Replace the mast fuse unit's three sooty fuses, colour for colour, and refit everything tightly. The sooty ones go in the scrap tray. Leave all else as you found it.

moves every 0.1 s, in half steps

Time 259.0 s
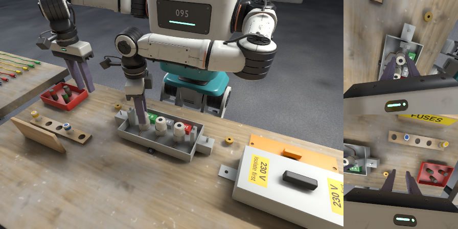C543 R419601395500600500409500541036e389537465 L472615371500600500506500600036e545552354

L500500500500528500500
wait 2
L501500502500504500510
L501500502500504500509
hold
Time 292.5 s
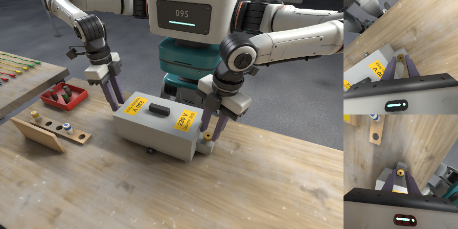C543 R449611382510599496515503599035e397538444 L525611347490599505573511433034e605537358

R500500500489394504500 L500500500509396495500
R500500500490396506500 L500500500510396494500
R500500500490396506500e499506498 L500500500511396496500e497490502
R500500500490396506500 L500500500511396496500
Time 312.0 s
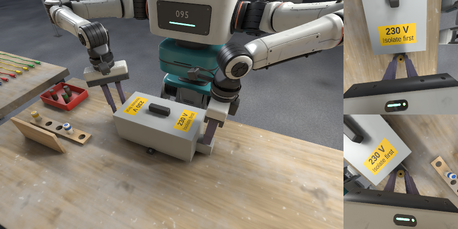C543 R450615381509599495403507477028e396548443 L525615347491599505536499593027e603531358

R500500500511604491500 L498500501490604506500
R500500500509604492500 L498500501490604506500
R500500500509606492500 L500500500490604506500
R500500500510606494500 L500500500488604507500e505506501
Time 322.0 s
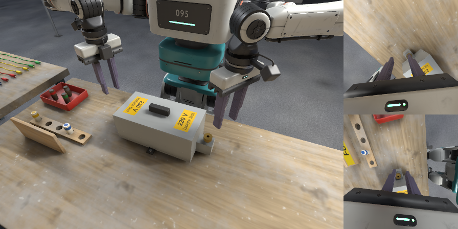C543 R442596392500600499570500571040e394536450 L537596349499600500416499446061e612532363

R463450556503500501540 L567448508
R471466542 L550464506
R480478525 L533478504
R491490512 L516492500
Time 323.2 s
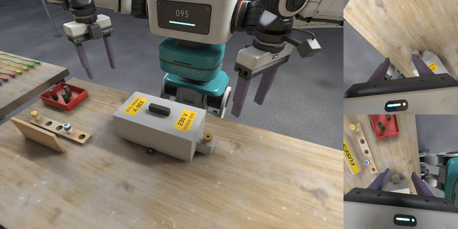C543 R435587402500600500570500571080e391534461 L549587350500600500416500446080e621533369

hold
hold
hold
hold
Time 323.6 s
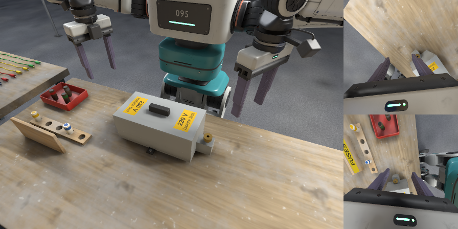C543 R435587402500600500570500571080e391534461 L549587350500600500416500446080e621533369

done
